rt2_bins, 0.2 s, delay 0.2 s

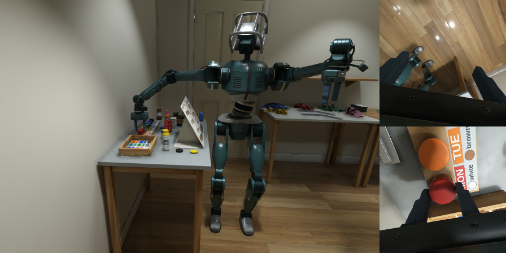R 100 -696 844, 1 1 -100, -3 100 1, 43. L 533 270 1161, 0 1 -100, 71 -71 0, 110. Base. Camera 1455 -254 1299, -95 -7 -29, -8 100 2

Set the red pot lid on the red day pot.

0 129 128 126 128 128 128 166 128 128 128 128 128 128 0 128 128 128
